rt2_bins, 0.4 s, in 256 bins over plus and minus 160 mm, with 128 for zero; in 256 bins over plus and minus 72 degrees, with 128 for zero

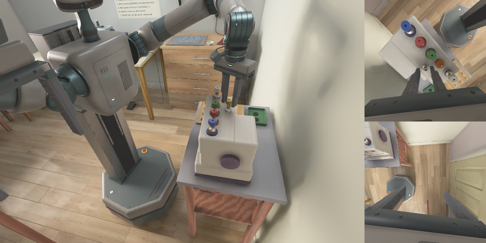R 404 -447 472, 0 0 -100, 0 -100 0, 128. L 603 63 293, 0 0 -100, -93 36 0, 34. Base. Camera 710 -507 693, -37 66 -66, 90 43 -7

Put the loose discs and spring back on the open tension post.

0 128 128 128 128 128 128 0 128 128 113 128 128 128 188 128 128 128
